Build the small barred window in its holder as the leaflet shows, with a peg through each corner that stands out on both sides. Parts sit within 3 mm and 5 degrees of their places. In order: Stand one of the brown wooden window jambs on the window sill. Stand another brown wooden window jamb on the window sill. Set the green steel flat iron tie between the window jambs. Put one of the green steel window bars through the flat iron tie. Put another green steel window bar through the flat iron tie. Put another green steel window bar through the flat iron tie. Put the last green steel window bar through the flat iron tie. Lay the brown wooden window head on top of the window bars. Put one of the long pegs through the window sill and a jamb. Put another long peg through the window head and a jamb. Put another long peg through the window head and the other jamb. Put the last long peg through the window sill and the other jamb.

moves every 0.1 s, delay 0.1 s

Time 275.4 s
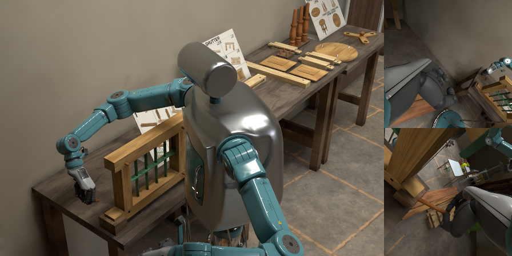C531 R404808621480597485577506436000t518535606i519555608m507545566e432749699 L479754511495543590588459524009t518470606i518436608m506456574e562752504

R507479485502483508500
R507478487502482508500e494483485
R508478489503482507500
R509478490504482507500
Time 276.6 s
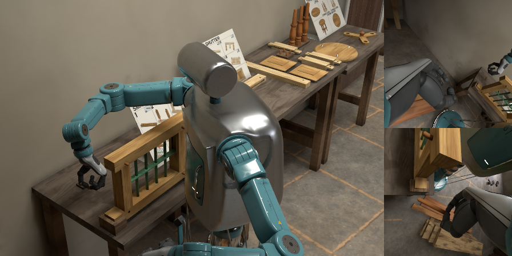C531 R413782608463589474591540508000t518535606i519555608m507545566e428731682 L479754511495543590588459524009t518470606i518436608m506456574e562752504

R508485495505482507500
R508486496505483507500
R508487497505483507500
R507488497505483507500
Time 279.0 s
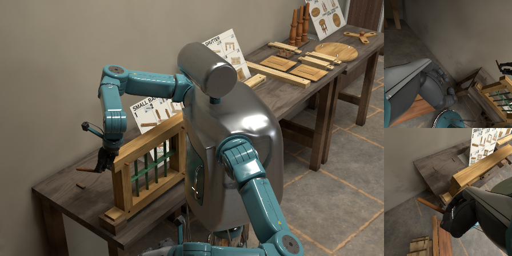C531 R425762603461583460520550584000t518535606i519555608m507545566e433708669 L479754511496544590588459524009t518470606i518436608m506456574e562752503

B477523456
B471529444
B467533435
B465536430
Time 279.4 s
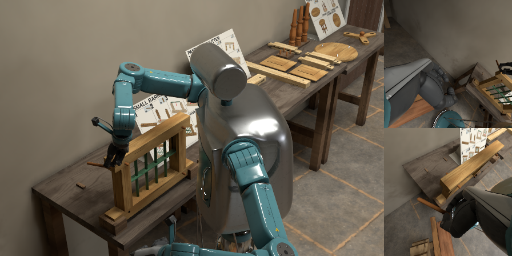C531 R434762611456583465530550581000t518535606i519555608m507545566e450708675 L475754513507544590590459513009t518470606i518436608m506456574e557752495

B465536430
B467534434
B471530442
B476525452
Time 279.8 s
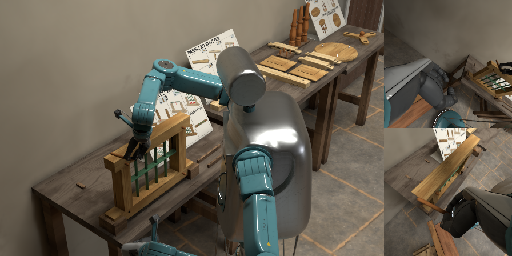C531 R451762622450583475546550573000t518535606i519555608m507545566e479708681 L470754517526543586591459493009t518470606i518436608m506456574e546752483

B483517465
B490509480
hold
hold
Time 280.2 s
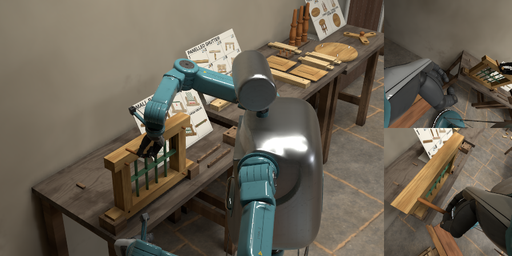C531 R460762626447583481554550568000t518535606i519555608m507545566e495708682 L468754519535543583590459483009t518470606i518436608m506456574e539752477

hold
hold
hold
hold
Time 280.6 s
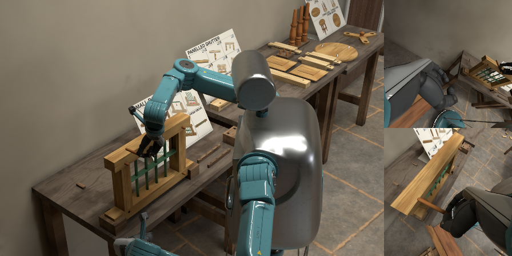C531 R459762626447583481554550568000t518535606i519555608m507545566e495708682 L467754519535543583590459484009t518470606i518436608m506456574e539752477

hold
R502511497499500500500
R505524493498501499500
R508537490498501498500
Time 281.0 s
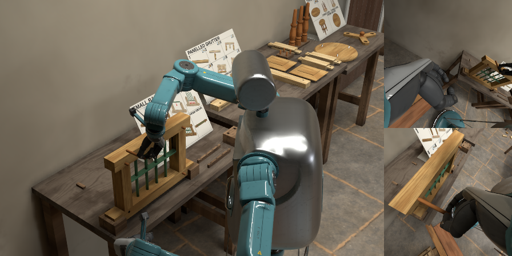C531 R460765625447583481554550567000t518535606i519555608m507545566e495709682 L468754519535543583590459484009t518470606i518436608m506456574e539752477

R509546488497502498500
R508552489497502498500
R505555492498501497500e496528493
R499556497499501496500t501504498i500496497
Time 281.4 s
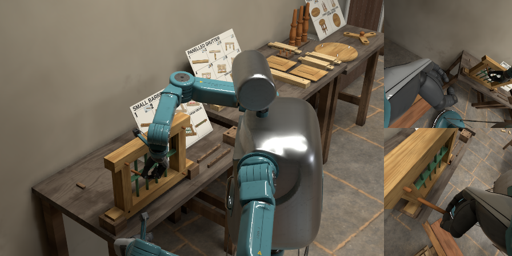C531 R463784621450584479558551564000t518535606i519555608m507545566e492720679 L468754519535543583590459484009t518470606i518436608m506456574e539752477

R496556501500501497500m500500499
R494556505500500498500t501505498i501495497m500500498
R494556507501499499500t501506497
R495556507502498501500t501507497i501494497m500500498
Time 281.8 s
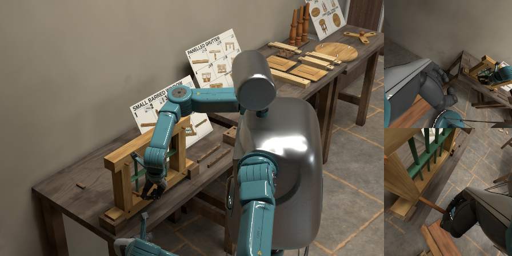C531 R462808621453586479560548564000t519535606i519555608m507545564e492732676 L468754519535544583590459484009t518470606i518436608m506456574e539752477

R496555507502498504500
R496550507502498505500e504525493
R497543507502498505500e504520493
R498530505501498504500
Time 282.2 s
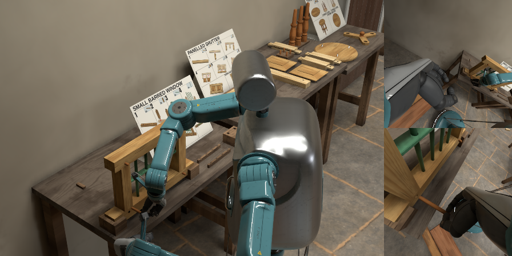C531 R460830624450584481556549567000t519536606i519555608m507545563e493745673 L468754519535544583590459484009t518470606i518436608m506456574e539752477

R499519503
R500509501t500505498
R500503500t500503499i501496498
Ri500497498m500500501
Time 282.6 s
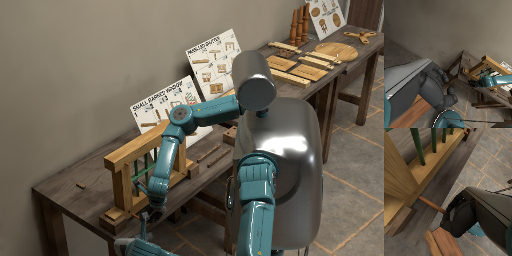C531 R459837625448583480554550568000t519536606i519555608m507545563e494750672 L468754519535544583590459484009t518470606i518436608m506456574e539753477

Rm500500502
Ri501497498
Rm500500502
hold
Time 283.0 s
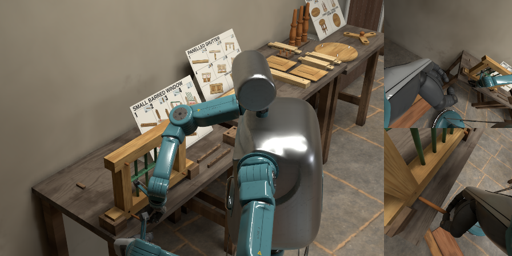C531 R459837625448583480554550568000t518536607i519555608m507544565e494750672 L468754519535543583590459484009t518470606i518436608m506456574e539753477

hold
R500500502501499502500
R499500503502499503500
R499500502503499503500
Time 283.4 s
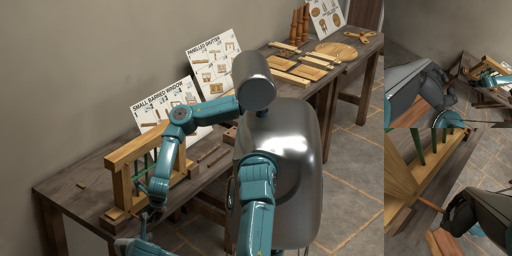C531 R459837626447582481553550568000t518536607i519555608m507544566e494750672 L468754519535543583590459484009t518470606i518436608m506456574e539753477

R499500501502500502500
R500499501501500501500
hold
R500500500
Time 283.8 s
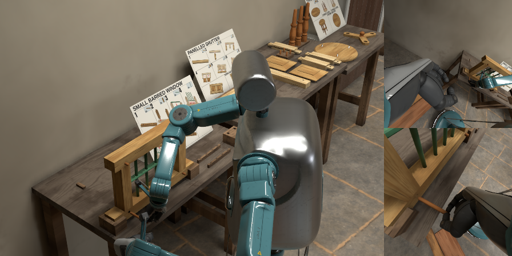C531 R459837626445581482551550570000t518536607i519555608m507544566e494750671 L468754519535543583590459484009t518470606i518436608m506456574e539753477

hold
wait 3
L497493510498502499500
L495487521495505498500
L492485534492508497500
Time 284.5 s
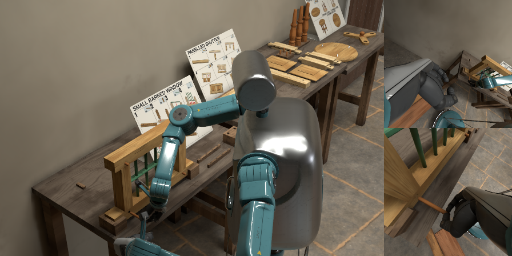C531 R459837626445581482551550570000t518536607i519555608m507544566e494750671 L467753521536544582589458483009t518470606i518436608m506456574e538751477

L490488541490509496500
L489501544489510496500e476407501
L489519544489509496500e470406515
L490536541490508496500e461434525
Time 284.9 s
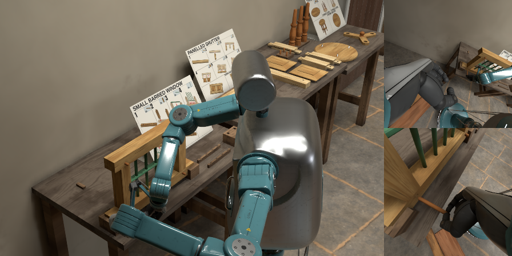C531 R459837626445581482551550570000t518536607i519555608m507544566e494750671 L464749536549552570584451478009t518470606i518436608m506456574e530723475

L490545535492507496500e459466526
L492544529494506497500
L494540523495505498500
L496530517496503500500
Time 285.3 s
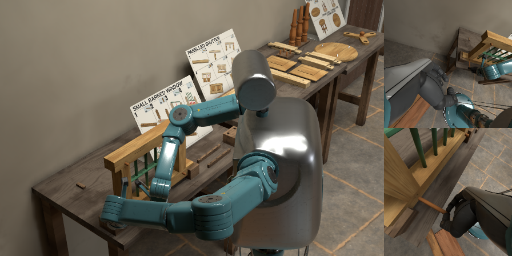C531 R459837626445581482551550570000t518536607i519555608m507544566e494750671 L460766550560557557578443475009t518470606i518436608m506456574e513704485

L497520512497502500500
L499510506
L500504502
hold
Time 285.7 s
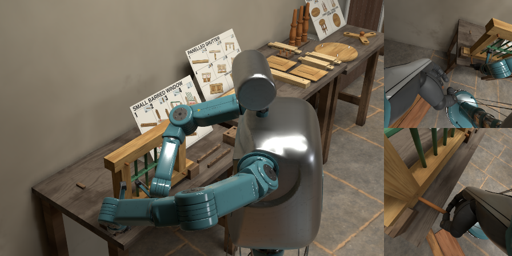C531 R459837626445581482551550570000t518536607i519555608m507544566e494750671 L459775555563558552576441474009t518470606i518436608m506456574e505704490

hold
hold
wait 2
R500499500502500502500
R500498500503501504500
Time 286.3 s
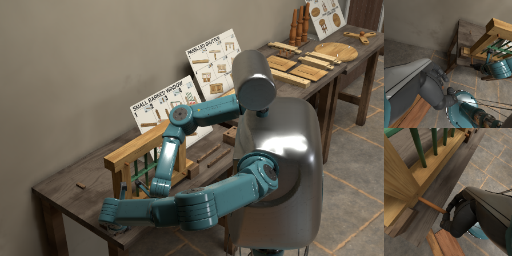C531 R459837626445581482551550570000t518536607i519555608m507544566e494750671 L459775555562559552577441475009t518470606i518436608m506456574e506704490

R500498499503501504500
R500499500502501503500e501504499
hold
hold
